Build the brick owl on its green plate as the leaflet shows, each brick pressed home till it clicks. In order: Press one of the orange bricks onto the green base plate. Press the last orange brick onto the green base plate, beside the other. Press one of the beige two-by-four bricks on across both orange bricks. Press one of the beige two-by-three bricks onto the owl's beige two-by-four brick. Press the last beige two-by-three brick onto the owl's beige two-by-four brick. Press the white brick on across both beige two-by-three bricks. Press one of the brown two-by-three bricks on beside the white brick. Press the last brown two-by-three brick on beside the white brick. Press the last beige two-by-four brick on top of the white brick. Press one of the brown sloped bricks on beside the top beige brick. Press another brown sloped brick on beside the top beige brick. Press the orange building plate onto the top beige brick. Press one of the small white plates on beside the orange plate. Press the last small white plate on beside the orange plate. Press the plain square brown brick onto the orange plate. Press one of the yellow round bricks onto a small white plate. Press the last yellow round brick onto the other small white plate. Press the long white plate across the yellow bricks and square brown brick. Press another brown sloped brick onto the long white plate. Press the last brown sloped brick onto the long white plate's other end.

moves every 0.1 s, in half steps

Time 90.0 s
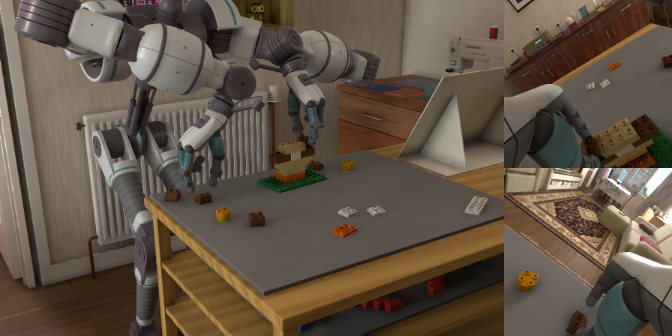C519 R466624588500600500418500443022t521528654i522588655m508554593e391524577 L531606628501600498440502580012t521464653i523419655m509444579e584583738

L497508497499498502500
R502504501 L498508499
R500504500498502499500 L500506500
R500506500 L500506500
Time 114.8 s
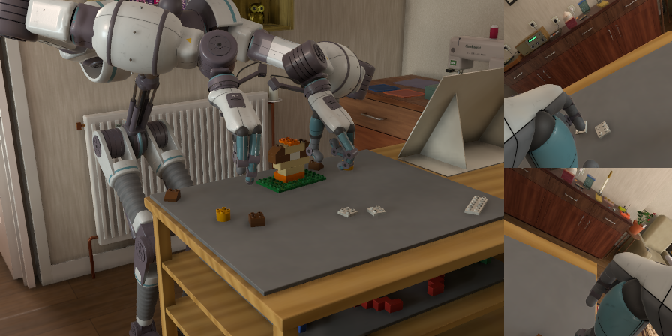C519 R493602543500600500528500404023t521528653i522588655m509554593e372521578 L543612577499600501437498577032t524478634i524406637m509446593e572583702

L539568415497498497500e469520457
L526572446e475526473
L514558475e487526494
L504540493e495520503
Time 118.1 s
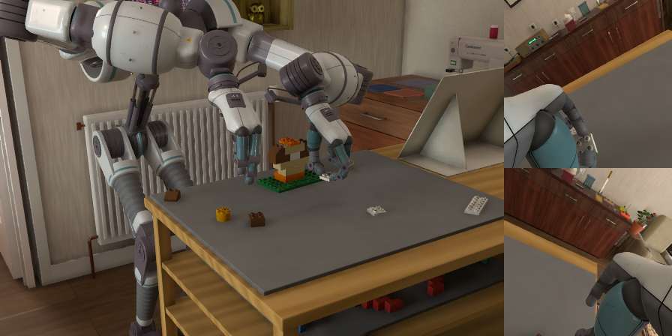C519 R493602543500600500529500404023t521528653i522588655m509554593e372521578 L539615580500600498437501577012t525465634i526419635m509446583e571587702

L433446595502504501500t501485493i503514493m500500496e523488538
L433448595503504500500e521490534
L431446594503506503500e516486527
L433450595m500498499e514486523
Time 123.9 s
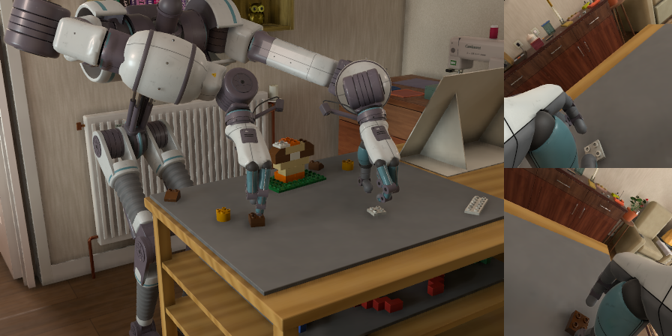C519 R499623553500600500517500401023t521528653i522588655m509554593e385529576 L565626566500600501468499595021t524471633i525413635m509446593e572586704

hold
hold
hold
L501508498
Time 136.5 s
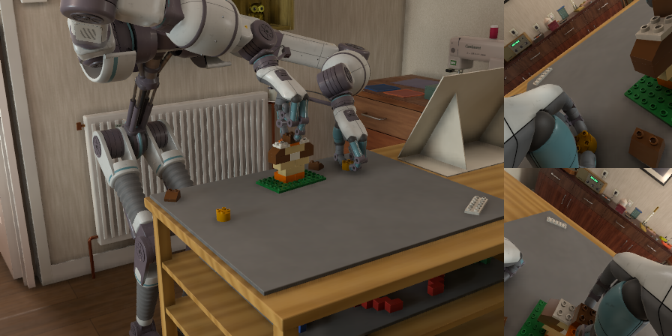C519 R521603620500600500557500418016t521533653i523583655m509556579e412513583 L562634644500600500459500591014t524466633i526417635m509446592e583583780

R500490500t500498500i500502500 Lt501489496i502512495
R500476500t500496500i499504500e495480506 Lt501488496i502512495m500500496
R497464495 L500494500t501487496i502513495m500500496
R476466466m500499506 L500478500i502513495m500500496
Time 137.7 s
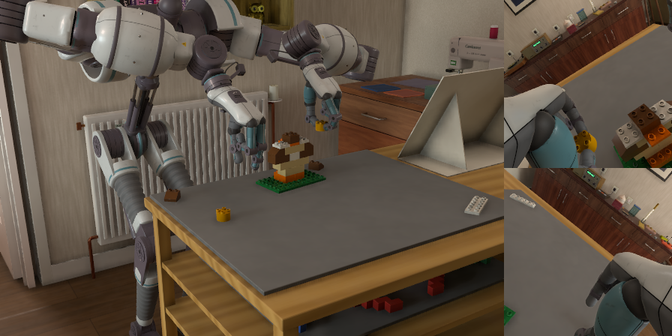C519 R492609578500600500563500422022t521528653i522588655m509554592e366522578 L539602631501600498443502582012t524464632i526418635m509444580e586580752

R431548400498494499500e413538509 L407488451500488497500
R442554418e435536507 L443510471
R457556439500498500500 L476524487
R478548468 L498520499
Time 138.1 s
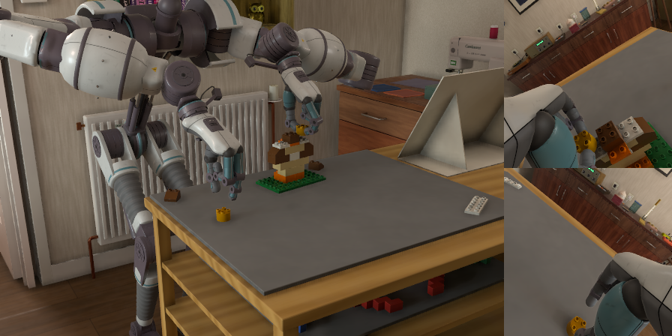C519 R480620562500600501565501424022t521528653i522588655m509554592e352530580 L529604626502600498440503580012t524464632i526418635m509444580e583583735

R493534486 L502510501
R500518497 L500504500
R500506500498500499500
hold
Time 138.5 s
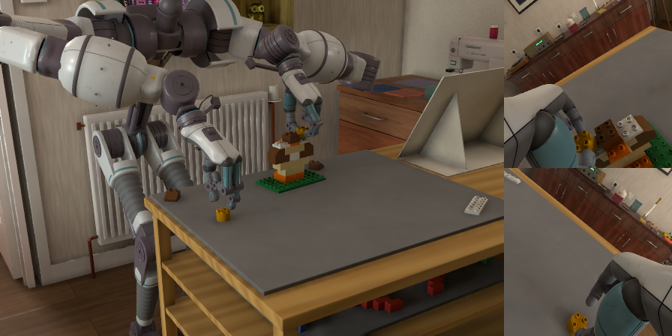C519 R480623561500600500565500424022t521528653i522588655m509554592e352532580 L529605626502600498440503580012t524464632i526418635m509444580e583584735

hold
R500500500
hold
L502500501
hold
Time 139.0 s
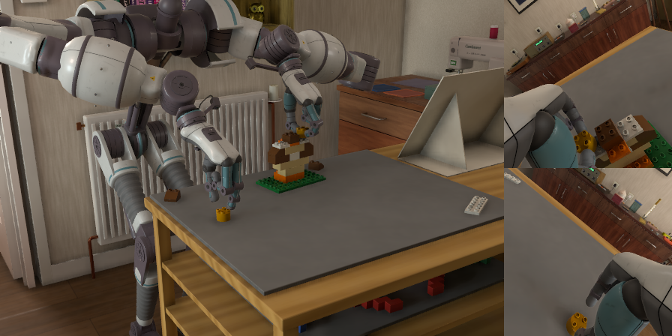C519 R480623561500600500565500424022t521528653i522588655m509554592e351533580 L530605626502600498440503580012t524464632i526418635m509444580e583584735

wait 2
R500502500 L498502499
R500504500 L495502496
R499504502 L494502495
R499504502 L495502496501498498500
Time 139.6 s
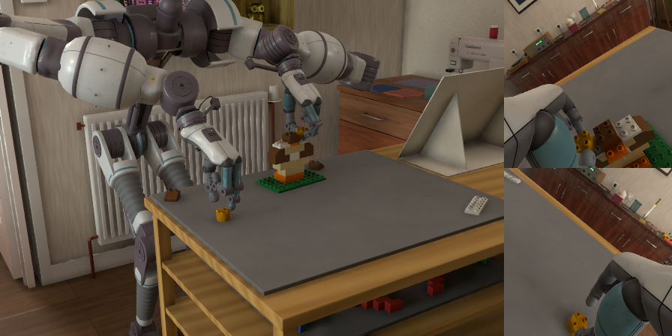C519 R480624561500600500565500424022t521528653i522588655m509554592e352533579 L529605626502600498440503580012t524464632i526418635m509444580e583584734

R499506502500502500500 L497504497
R502506501 L498506499
R502506501 L500506500
R500504500 L502508501
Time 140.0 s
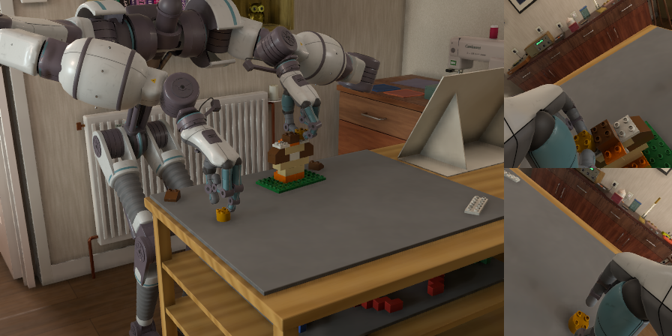C519 R480625561500600500564500423022t521528653i522588655m509554592e352533579 L528606625503600498439503579012t524464632i526418635m509444580e583584733

L502514501
R500502500 L500518500
R502504501 L500522500
R503510500 L500526500
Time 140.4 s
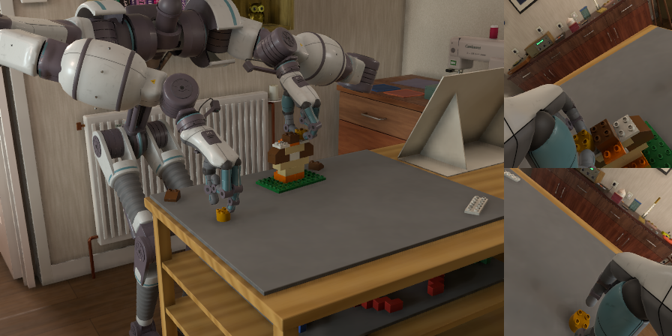C519 R480625561500600500564500423022t521528653i522588655m509554592e352534579 L528607625503600498439503579013t524464632i526418634m509444580e582585733

R501518498 L502524501
R501522498
R501520498e510502498 L502506501
R501516498 L502500501
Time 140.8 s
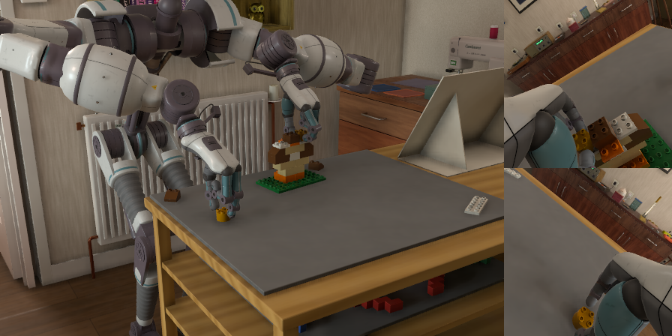C519 R480629561500600500564500423022t521528653i522588655m509554592e353535579 L528608625503600498439503579012t524465632i526419633m509444580e582586734

R501510498 L502500501
hold
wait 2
L500506500
L500510500
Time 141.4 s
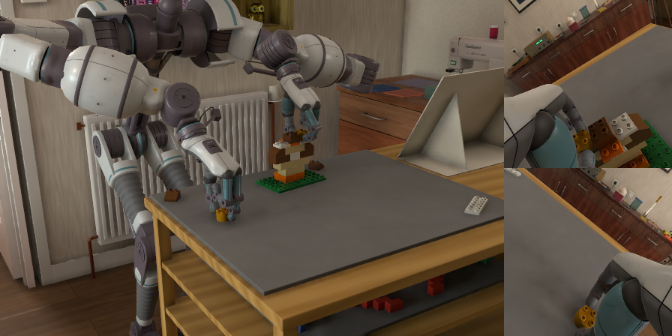C519 R480630561500600500564500423022t521528653i522588655m509554592e353535579 L529608625503600498439503579012t524465632i526419634m509444580e582586734

L500514500
L500518500
L500522500
L500524500i502512497m500500499
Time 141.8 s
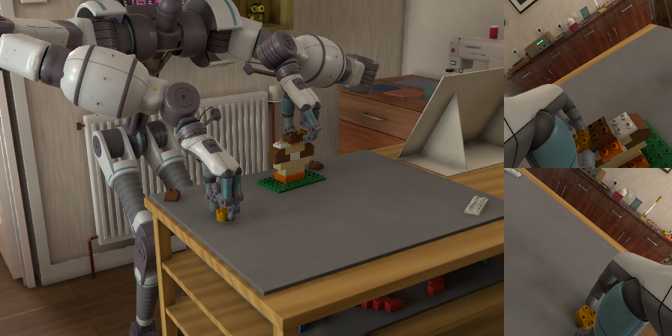C519 R480630561500600500564499423022t521528653i522588655m509554592e353535579 L529608625503600497439504579012t524465631i526419633m509444580e582586734

L500524500
hold
hold
L501528498
L501532498
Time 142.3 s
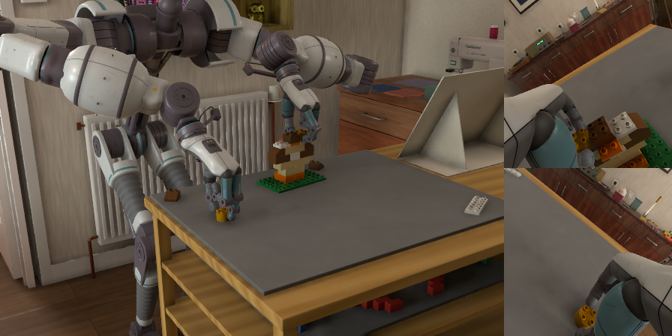C519 R480630562500600500564499423022t521528653i522588655m509554592e353535579 L528608625503600497439504579012t524464630i526418633m509445579e582586734

L501534498
hold
L501532498
hold
L501530498
L501522498
L501512498
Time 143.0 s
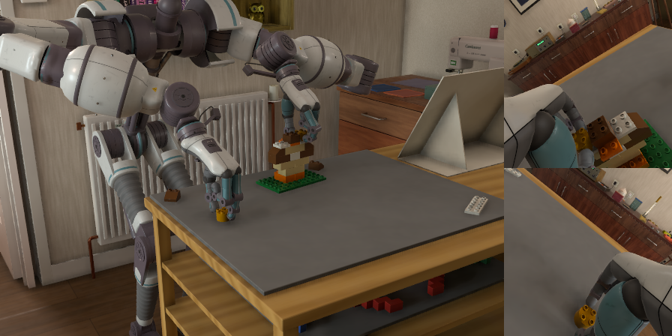C519 R480630562500600500564499423022t521528653i522588655m509554592e353535579 L528608626503600497439505579012t524464630i526418633m509445579e582587734

L501508498
L501506498
L501506498
L501506498
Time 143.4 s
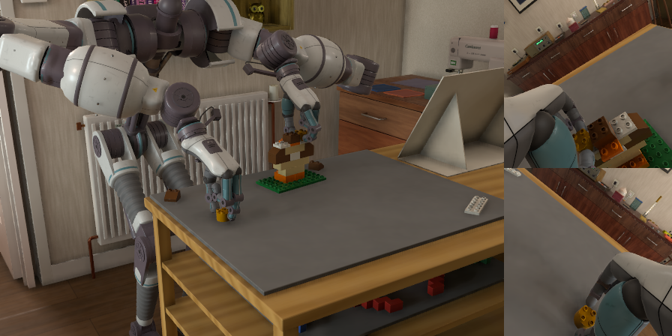C519 R480630561500600500564500423022t521528653i522588655m509554592e353535579 L528608625503600498439504579012t524464632i526418634m509445579e582586734

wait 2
L500504500t501493498i501507498
L500500500t500499500i500501500
Lt500501500i500499500e503492500
L501498498
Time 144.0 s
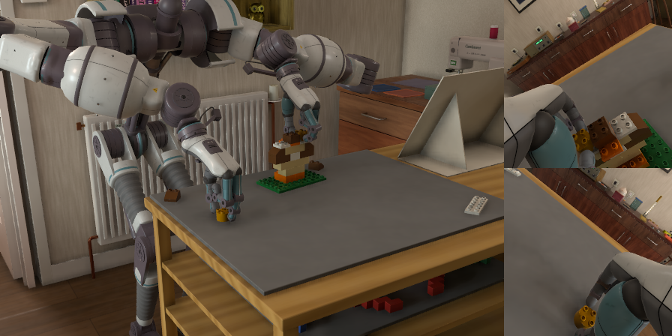C519 R480631561500600500564500423022t521528653i522588655m509554592e353535579 L528608625503600498439503579014t523465632i526417635m509445579e582586734

L503486500502500501500t500501500
L502470501t500502500i500499500
L502462501502500504500t500505500i499496499
L502466501503500505500t500505500
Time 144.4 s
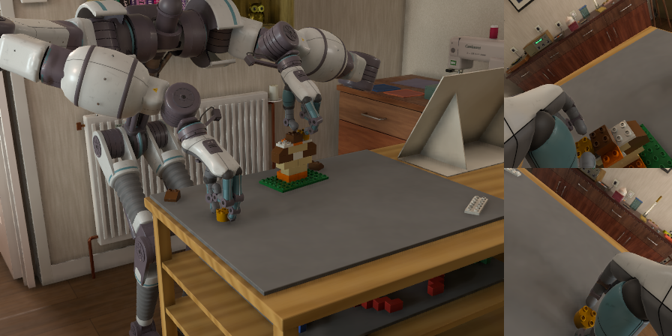C519 R480630561500600500564500423022t521528653i522588655m509554592e353535579 L529603626501600499439502579017t523468632i526415635m509445579e583583733

L503480500i499497500m500501504
Lm500500507
L500500500t501501501m500499509
Lm500500508
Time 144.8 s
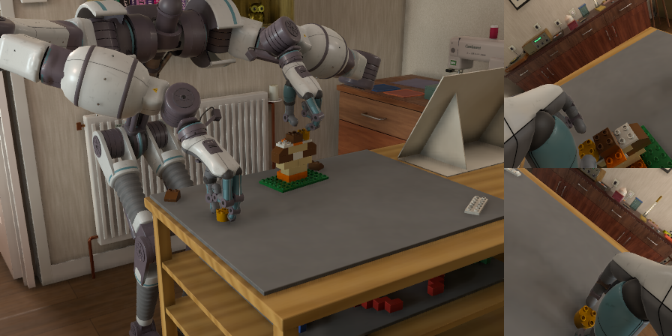C519 R480631561500600500564500423022t521528653i522588655m509554592e353535579 L529600626500600500439500579022t523471633i525412634m509445585e583582732

L502500501t501499501i500501501m500501508
L506502505t500495500i500504501
L513502509
L510502506i501505500
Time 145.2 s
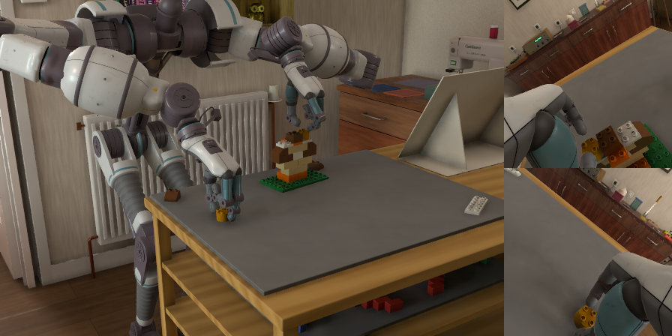C519 R480631561500600500564500423022t521528653i522588655m509554592e353535579 L531600627500600500439500579016t524468633i525416635m509446593e583582734

Lt500498500i501505500
L500502500i501505500
R498500499 Lt500498500i500505500
Lt500497500i500505500
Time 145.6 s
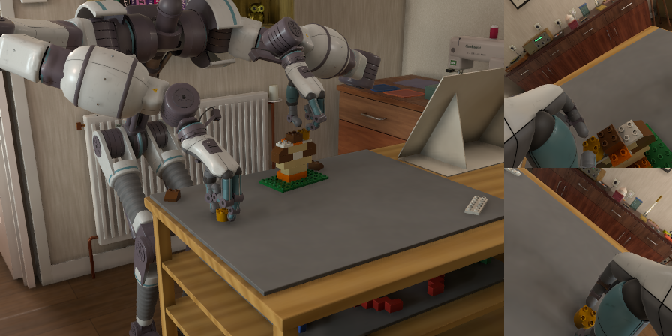C519 R480631561500600500564500423022t521528653i522588655m509554592e353535579 L531601627500600500439500579011t524465633i526422635m509446593e584582735

Lt500497500i500505500
Lt500497500i501505500
L500502500t500497500i501505500
Lt500497500i501505500
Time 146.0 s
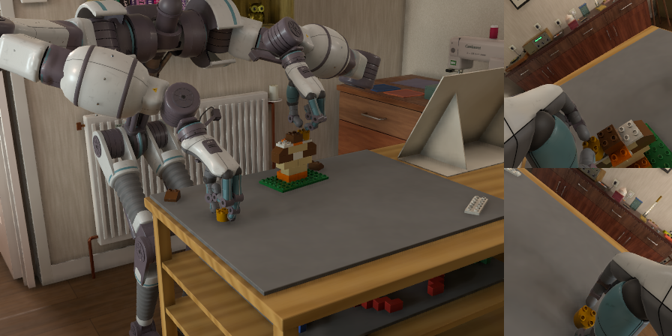C519 R480630561500600500564500423022t521528653i522588655m509554592e353535579 L531601627500600500439500579005t524462633i527427636m509446593e584582735

Lt500496500i500505500
Lt500496500i500505500
L500502500t500495500i500505500
L500508500t500495500
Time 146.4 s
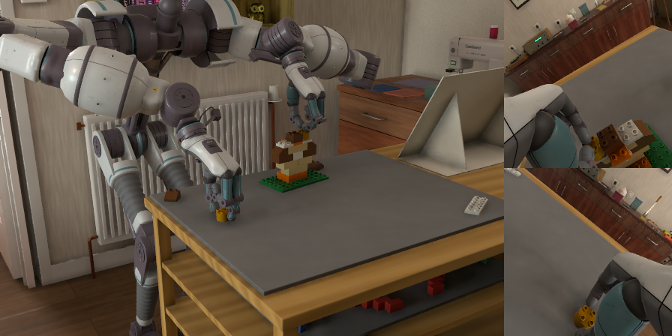C519 R480630561500600500564500423022t521528653i522588655m509554592e353535579 L531601627500600500439500579000t524457634i528434636m509446593e584582735

L500514500t500495500
L500516500t500495500
L499520502t500496500
L499522502t500496500
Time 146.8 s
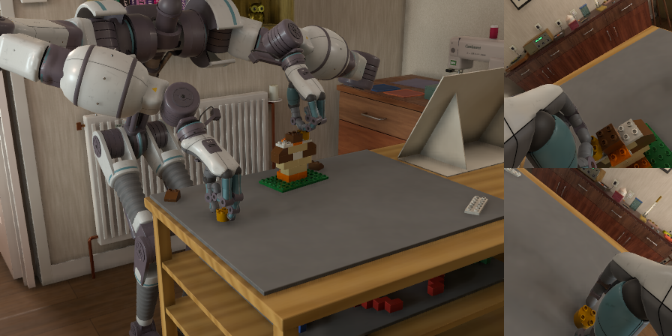C519 R480630561500600500564499423022t521528653i522588655m509554592e353535579 L531602627500600499439501579000t524452633i528435634m509446593e583583735

L500520500t500496500
L500516500t500498499i500501500m500500499
L500510500t501493496i501507497m500500497
L500506500t502488493i502512494m500501496e501494498
L500502500t502487493i502512494m500500496
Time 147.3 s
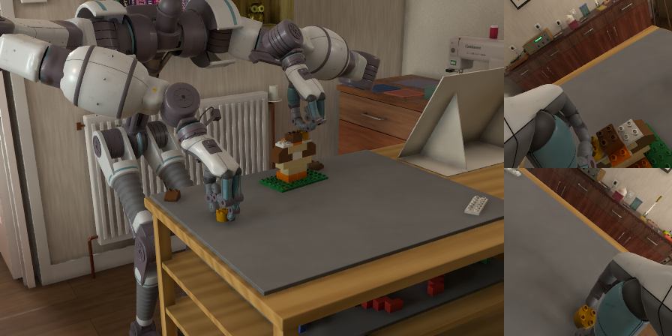C519 R480631561500600500564500423022t521528653i522588655m509554592e353535579 L531602627500600499439500579000t524451632i529436634m509446590e584583735

L499496502m500500496
L498490499t502487493i500511493m500500496
Lt502486493m500500496
L500498500m500500496
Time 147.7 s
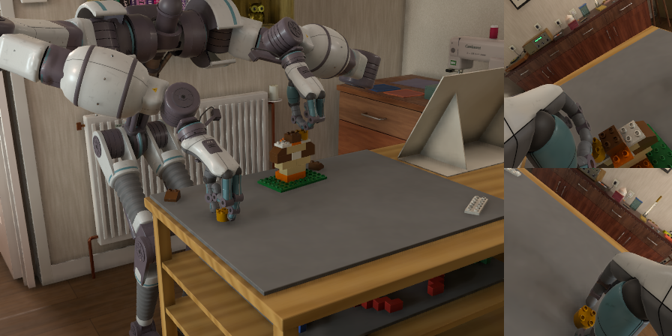C519 R480630561500600500564500423022t521528653i522588655m509554592e353535579 L531601627500600500439500579000t524450632i530437634m509446585e584582735

Lm500500496
Li501512493m500500496
Rt500501500i500498500 L501496498t503487493
R500502500t500505500i501494500 L505484497t502495497i500504496m500500501
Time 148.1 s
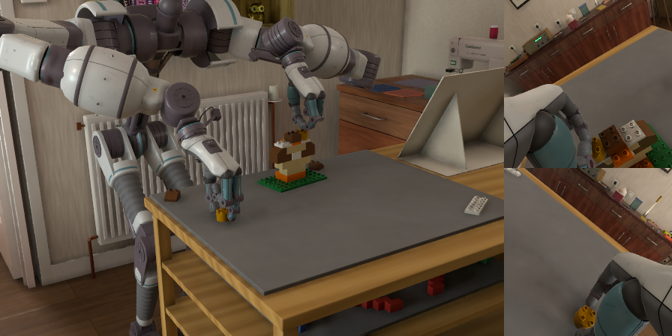C519 R480630561500600500564500423022t521528653i522588655m509554592e353535579 L531601627500600500439500579000t523450632i529437634m509446581e584582735

R500504500t500508500i501491500 L518474489t501510500i498487501m500500504
Rt500510500i501494500 L552480468500498500500t501521501i498481501m500500510
Rt500499500i500498500 L586496447500494500500i497477502m500500511e501488498
Rt500506498i501491497m500500499 L608516437500488500500t500515502i498484501e502496501
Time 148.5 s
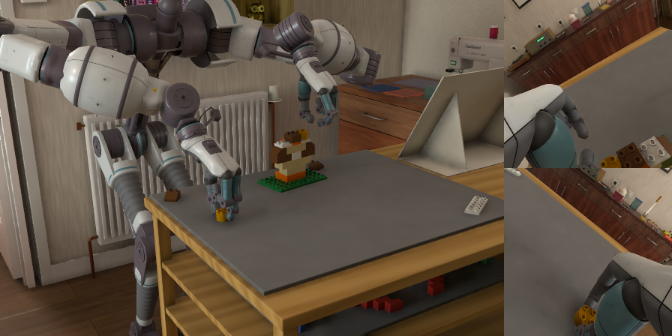C519 R480631561500600500564500423014t521534654i523583655m509554593e353536579 L540597621500600500438499578013t524467633i526419635m509446590e584579734

R501498498t502515495i503481494m500500496 L614530432498486499500t500506500e498502496
R500486500t502525493i504475492 L616538431498484499500e496508489
R503468505i504477493m500500496 L616538431498484499500t500500499i500500499e494508479
R515446526500502500500t502524493m500500496 L617536432497484497500i500501500e492508472
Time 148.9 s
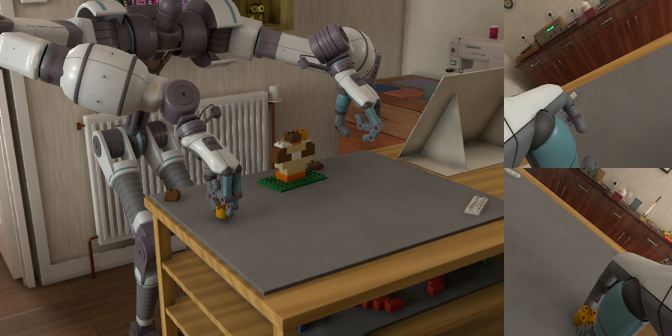C519 R480628561500600500564500423013t521534653i524580654m509554589e353534579 L564604607499600501430498571023t524472633i525411635m509446593e583580731

R532430549t503524493m500500496 L617536432497484497500e489508467
R549432575i503477492m500500496 L617536432497486497500e487506460
R559442591 L617538432497484497500e485504453
R562452599502502501500m500500496 L618538431497484497500e482504445
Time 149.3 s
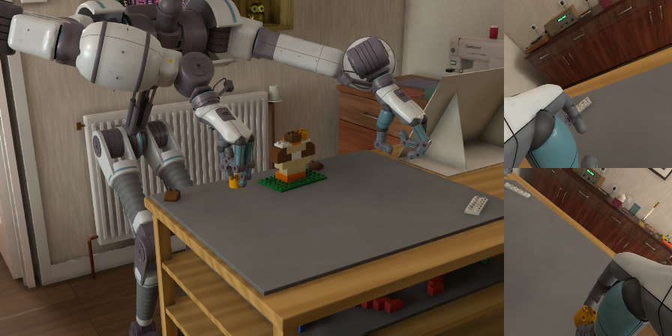C519 R489614575501600499563499423013t521534653i523580655m509554584e361527578 L588611593499600501422498563022t524472633i525412635m509446593e581581722

R565452599 L617538429497484497500e479498436
R565452599500502500500 L616538431497484497500e474496430
R564454600500502500500m500501497 L613536434498486496500e469492423
R564454600500502500500 L601538442498490496500e466492426
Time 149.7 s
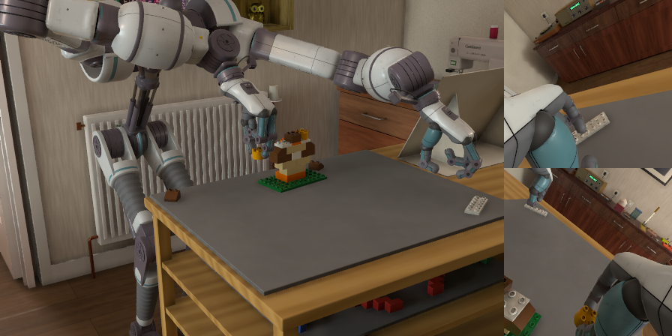C519 R502604596501600499562499421013t521534653i523580655m509554580e380518578 L612619578498600501416498554022t524472633i525412635m509446593e575580706

R564458598500502500500 L582538452497492495500e469494436
R556472585 L553536469
R543490569e576484513 L526530485
R526508541e547496507 L508516494
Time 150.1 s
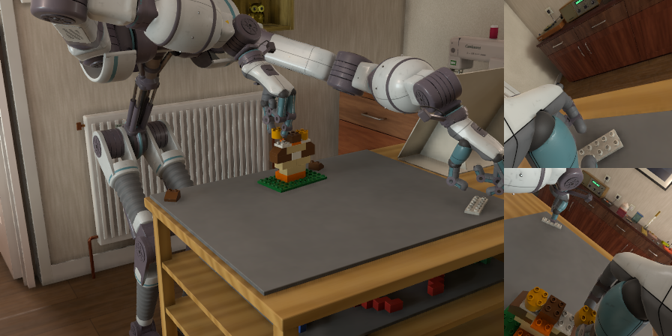C519 R514598614501600499561499421013t521534653i523580655m509555579e399512581 L624627571499600501414499552022t524472633i525412635m509446593e570579696

R508518515e523508501 L501506498
R500518500e503508497
R498510496e498504499
Re498504499
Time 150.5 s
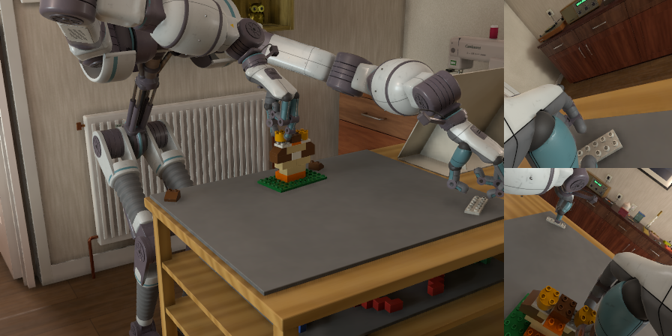C519 R515601616501600499561499421013t521534653i523580655m509555579e402513581 L624627571500600500414500552022t524472633i525412635m509446593e570580696

hold
hold
R500500500
Lt500499500i500501500
R502500501
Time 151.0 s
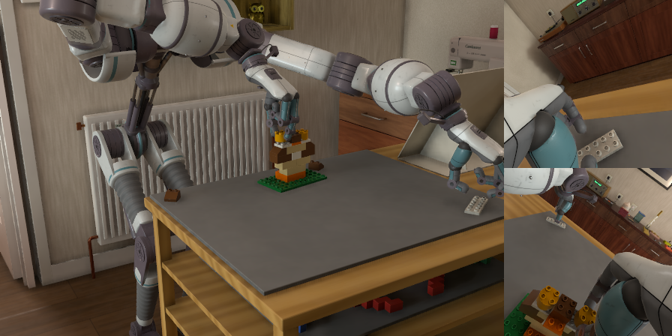C519 R515601616501600500561499421013t521534653i523580655m509555579e402513581 L624627571500600500414500552022t524471633i525413635m509446593e570579696

R506502502500502500500 L500502500
R506502502 L500504500
R506504502 L500508497
R503504503 L500506497
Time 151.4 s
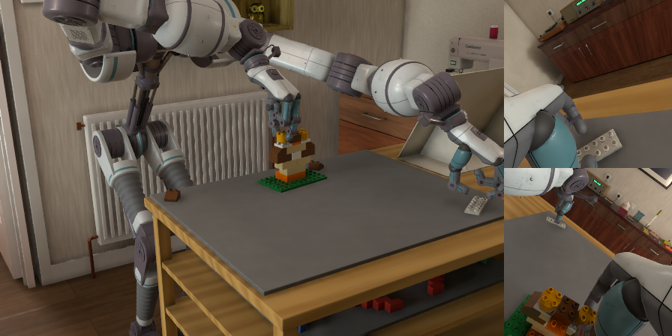C519 R516602617501600500560499420013t521534653i523580655m509555579e403514581 L624628570500600500414500552021t524471633i525413635m509446593e570580696

R502506501 L498506499
R500506500 L500504500
R500508500 L500504500
R500510500 L500506497
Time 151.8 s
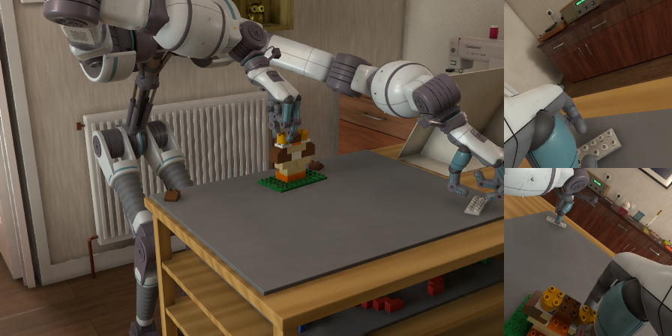C519 R516603617501600499560499420013t521534653i523580655m509555579e404514581 L624629570500600500414500552021t524471633i525413635m509446593e569580696

R500514500 L500510497
R500518500 L500512497
R500522500 L501514498
R500520500500500503500 L501516498
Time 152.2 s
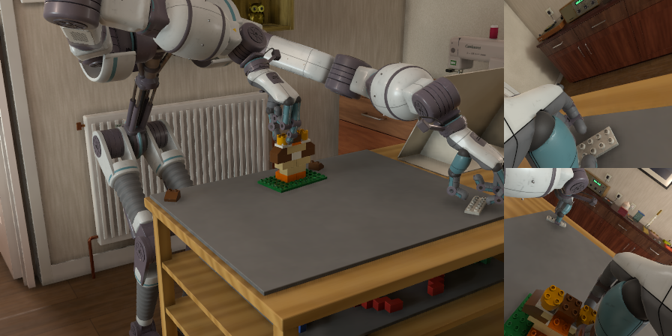C519 R516604617501600499560499420013t521534653i523580654m509555579e404515581 L624632570500600500414500552021t524471633i525413635m509446593e569581695

L500516500
R500510500 L501514498
R500504500e503496503 L501512498
Re503494503 L501508498
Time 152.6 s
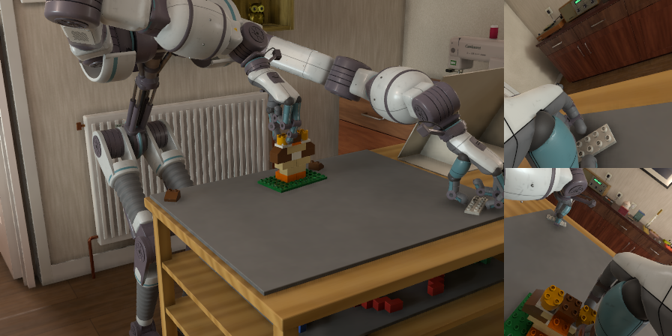C519 R516604617500600499560499420013t521534653i523580654m509555579e405515581 L624634570500600500414500552021t524471633i525413635m509446593e568582695

hold
hold
hold
R500502500t502518495i503482494 L500502500t500499500i500502500
Rt501506499i501494499 L500504500t500495500i500506500
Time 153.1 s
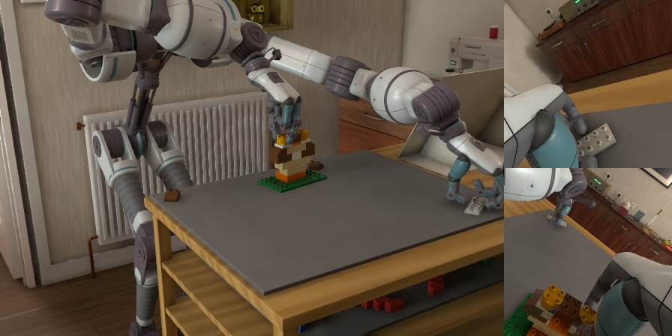C519 R516604617500600499560500420013t521534653i523580655m509555579e405514581 L624634570500600500414500552021t524471633i525413635m509446593e568583695

R500500500t500499500i500501500 Lt500492500
Lt500490500i501505500
R500496500t500499500 L500498500i501505500
R500490500i500500499 L500496500t501503499i501503499m500500499
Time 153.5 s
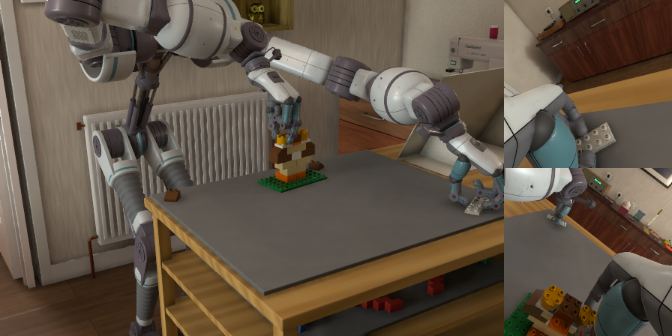C519 R516603617500600499560500420016t521532653i523582655m509555579e405514581 L624634570500600500414500552012t524464634i526418636m509446593e568583695

R500478500t500497500i499502500 L497484500t501498497i501509496m500500497
R496468499t500495500i499506500m500499504 L489468504t501491495i502513493m500501496
R468462491500496500500m500499508e450480499 L459454520500502500500t501487495i502513494m500501496
R436466482500490500500t501498500m500498509e409486495 L425452538500504500500t501484494i502515494m500500496e534500561
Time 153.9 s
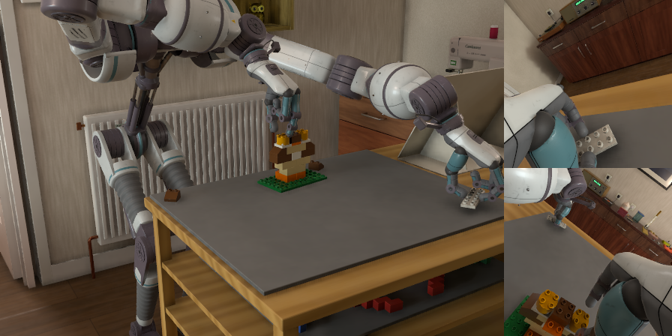C519 R514598616500600499561500421022t521528653i522587655m509554582e400511581 L621629572500600500415500552012t524467634i526421635m509447590e570582699

R409488471500480500500i500501500m499500508e372508489 L400454551502508501500t501484493i503515494m500500496e535504576
R396514468500470500500m499501506e352532488 L387456553500512503500m500500496e532504573
R391534464502466501500m500500503e341546494 L383462555500514503500m500500496
R394538464502466501500m500500503e337552504 L385464556503514503500
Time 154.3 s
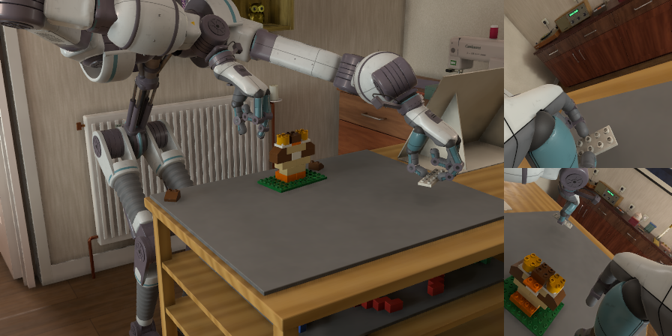C519 R494599609500600499575499434023t521528653i522588655m508554591e371516580 L599619583501600498418502558012t524466634i527421636m509447585e578583714

R395538465502466501500m500500502e340554517 L385462556503514503500m500500496
R395538465500466500500e342558530 L385460556502514504500
R394536464500468500500m500501501e344556542 L384460558502514504500
R395538465502468501500e350570550 L384462558503514503500m500499498
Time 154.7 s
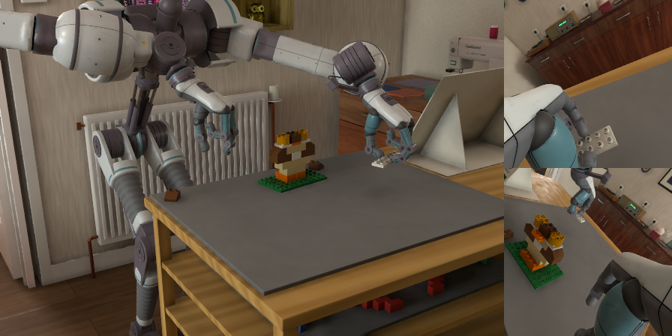C519 R472607602500600499589499454023t521528653i522588655m508554593e338528585 L575611595501600498424502565012t524466634i527421636m509447581e581583724

R397540466502466501500e361578559 L385462556503514503500
R403546466502468501500e382568562 L386462555503514503500
R420550473502476501500 L385462556503514503500m500498499
R442554481502484501500 L385460556503514503500
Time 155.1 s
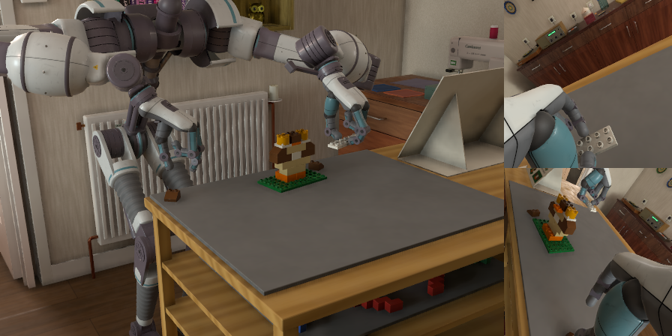C519 R452616595501600500597499474023t521528653i522588655m509554593e313542598 L551603606501600498431502573013t524466634i527421636m509445579e582582727

R468546488 L386464558503514503500
R488534495 L389466555503512503500e499494480
R498518499499498502500 L399478550503508503500e495494475
L415492540503506503500e493500475
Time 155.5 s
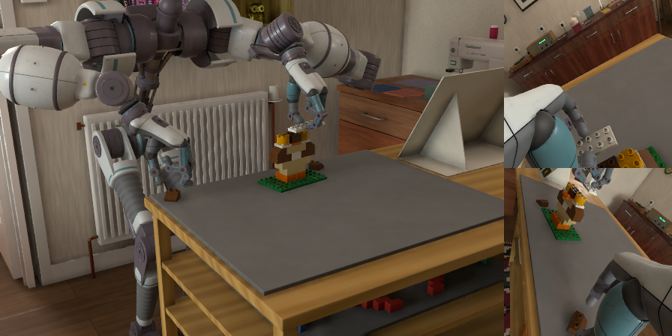C519 R447623594500600500598500478023t522528653i522588655m509554593e309546600 L529596618500600498437502578013t524466634i527421636m509444579e582581724

R501498498500500500500 L449508522
L479522509
L499520502
L501510498
